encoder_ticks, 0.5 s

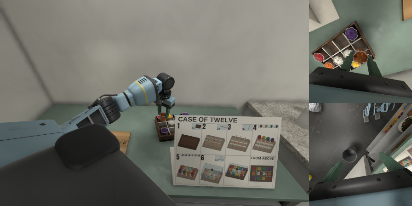R joints 80 66 -55 130 95 -107 62, 330 -302 250, -1 1 -100, 0 100 1, 110. L joints 71 43 -49 69 63 -100 23, 551 403 122, 0 0 -100, -12 99 0, 40. Torso joints 507. Base. Head 42 35. Camera 93 59 599, 61 55 -57, 67 -74 0
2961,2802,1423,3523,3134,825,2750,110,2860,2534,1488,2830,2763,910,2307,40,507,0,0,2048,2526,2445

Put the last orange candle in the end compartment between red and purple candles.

2961,2802,1423,3522,3134,825,2750,110,2826,2539,1490,2846,2760,938,2310,32,507,0,0,2048,2526,2446
